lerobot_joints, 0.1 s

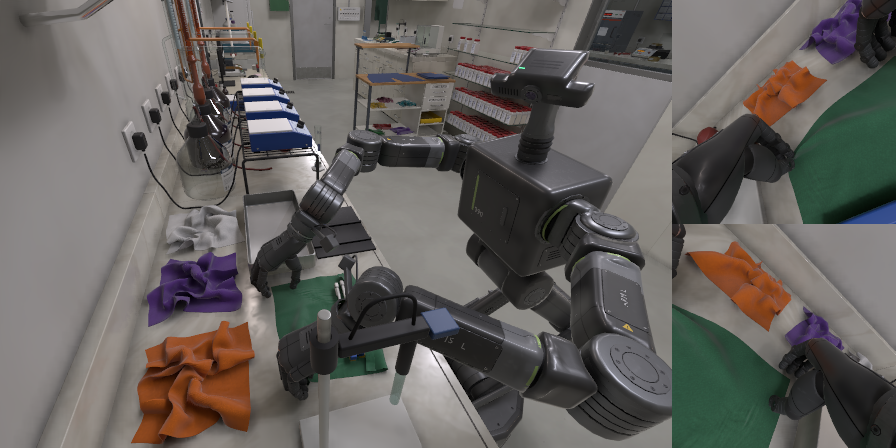R joints 104 5 -93 64 -115 70 -121, 651 42 15, 0 0 -100, 100 9 0, 43, tips 15 18 125, 21 75 126, 4 76 125, -13 76 122, -28 78 110. L joints 96 47 -81 86 67 -66 37, 638 254 16, 2 -1 -100, -100 8 -2, 0, tips 15 -37 125, 21 -50 126, 4 -48 126, -13 -48 122, -28 -49 109. Torso joints 208. Base. Camera 675 561 547, -23 -79 -57, -96 26 2
{"right_j1.pos": 103.6, "right_j2.pos": 5.1, "right_j3.pos": -92.8, "right_j4.pos": 64.1, "right_j5.pos": -114.6, "right_j6.pos": 69.6, "right_j7.pos": -120.9, "right_grip.pos": 44, "right_thumb_x.pos": 14.6, "right_thumb_y.pos": 17.8, "right_thumb_z.pos": 124.6, "right_index_x.pos": 21.2, "right_index_y.pos": 75.3, "right_index_z.pos": 125.6, "right_middle_x.pos": 4.1, "right_middle_y.pos": 75.7, "right_middle_z.pos": 125.3, "right_ring_x.pos": -12.8, "right_ring_y.pos": 76.2, "right_ring_z.pos": 121.5, "right_little_x.pos": -27.6, "right_little_y.pos": 77.7, "right_little_z.pos": 109.5, "left_j1.pos": 96.3, "left_j2.pos": 47.3, "left_j3.pos": -81.5, "left_j4.pos": 86.4, "left_j5.pos": 66.7, "left_j6.pos": -66.1, "left_j7.pos": 37.5, "left_grip.pos": 0, "left_thumb_x.pos": 15.2, "left_thumb_y.pos": -37.3, "left_thumb_z.pos": 125.0, "left_index_x.pos": 21.4, "left_index_y.pos": -50.1, "left_index_z.pos": 125.6, "left_middle_x.pos": 4.3, "left_middle_y.pos": -47.9, "left_middle_z.pos": 126.0, "left_ring_x.pos": -12.9, "left_ring_y.pos": -47.6, "left_ring_z.pos": 121.9, "left_little_x.pos": -28.1, "left_little_y.pos": -48.6, "left_little_z.pos": 108.7, "t1.pos": 207.5, "forward.pos": 0.0, "left.pos": 0.0, "turn_left.pos": 0.0}

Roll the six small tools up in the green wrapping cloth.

{"right_j1.pos": 103.5, "right_j2.pos": 5.3, "right_j3.pos": -93.0, "right_j4.pos": 64.7, "right_j5.pos": -114.8, "right_j6.pos": 69.6, "right_j7.pos": -120.4, "right_grip.pos": 33, "right_thumb_x.pos": 14.6, "right_thumb_y.pos": 23.8, "right_thumb_z.pos": 124.6, "right_index_x.pos": 21.2, "right_index_y.pos": 69.3, "right_index_z.pos": 125.6, "right_middle_x.pos": 4.1, "right_middle_y.pos": 70.7, "right_middle_z.pos": 125.3, "right_ring_x.pos": -12.8, "right_ring_y.pos": 71.2, "right_ring_z.pos": 121.5, "right_little_x.pos": -27.6, "right_little_y.pos": 73.7, "right_little_z.pos": 109.5, "left_j1.pos": 96.1, "left_j2.pos": 47.3, "left_j3.pos": -81.6, "left_j4.pos": 86.4, "left_j5.pos": 66.7, "left_j6.pos": -66.0, "left_j7.pos": 37.5, "left_grip.pos": 0, "left_thumb_x.pos": 16.0, "left_thumb_y.pos": -51.7, "left_thumb_z.pos": 120.2, "left_index_x.pos": 20.3, "left_index_y.pos": -42.4, "left_index_z.pos": 122.7, "left_middle_x.pos": 4.4, "left_middle_y.pos": -44.1, "left_middle_z.pos": 123.9, "left_ring_x.pos": -12.9, "left_ring_y.pos": -47.5, "left_ring_z.pos": 121.9, "left_little_x.pos": -28.0, "left_little_y.pos": -48.6, "left_little_z.pos": 108.8, "t1.pos": 207.3, "forward.pos": -0.1, "left.pos": 0.0, "turn_left.pos": 0.0}
